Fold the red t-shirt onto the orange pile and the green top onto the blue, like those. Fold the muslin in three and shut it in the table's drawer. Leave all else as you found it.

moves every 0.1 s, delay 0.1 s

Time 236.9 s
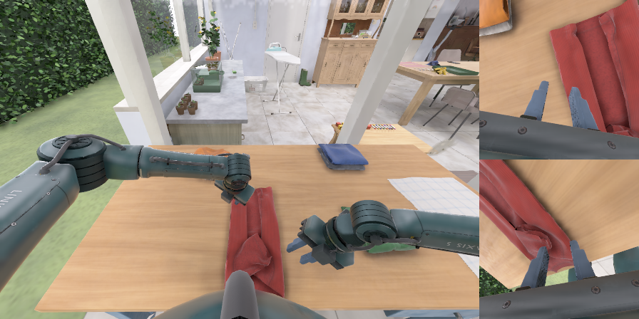C539 R540621302458590511573541446036e629551267 L492621346493594534580526446036e424549310 E500539

R510498499493516499500 L483499476496517499500
R511499499494515499500 L483499476497517498500
R511499498494515499500 L484498475497517498500
R510498497493516499503 L484498474497517498500
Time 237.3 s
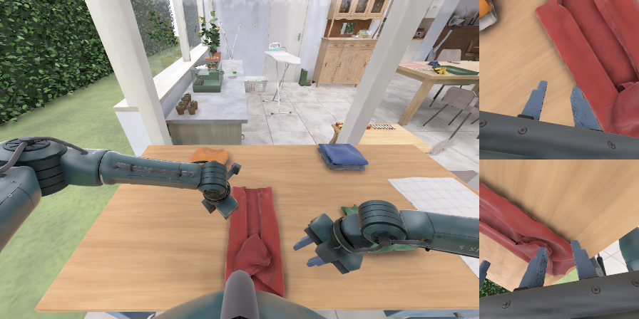C539 R544621301462592512559534426037e631550264 L485621335504595530564521426037e411547305 E500539

R510498497493516499500 L484499475496517498500
R510499498493516498500 L484499475496517498504e475492485
R510499498494515498500 L484499475497516499500
R511499498494515499500 L483498475497517499504
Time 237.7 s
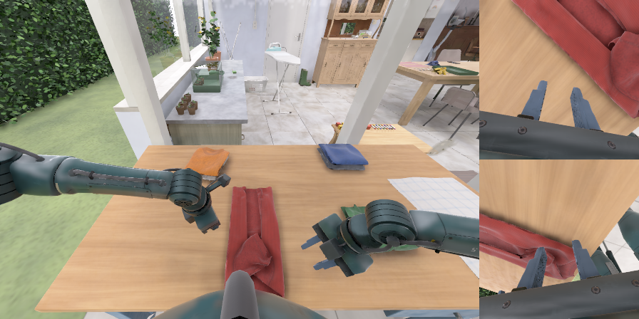C539 R548620300467594511540524411040e631550261 L478620324514596523543515411041e399545299 E500539

R511498498493516499500 L483499474496517498500
R510498498493516499503 L483498474497517498500
R510498498494516499500 L483498474497517498500
R511499497494516499504 L483498474497517498500
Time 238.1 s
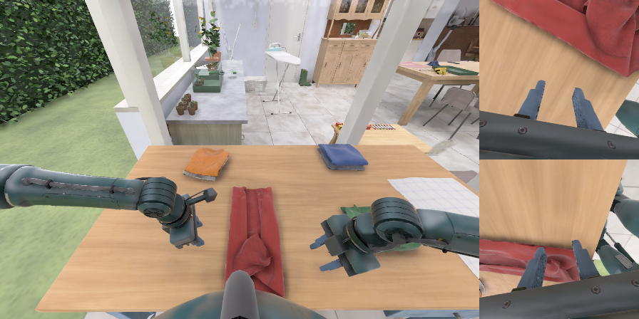C539 R553620299471595509517515403043e633548258 L471620313521597515519511402042e388544289 E500539

R510498497493515499500 L483498475496517499500
R509498498494514499500 L484499476496516499503
R506499499496509499500 L490500485498510499500
R502500499 L497500495
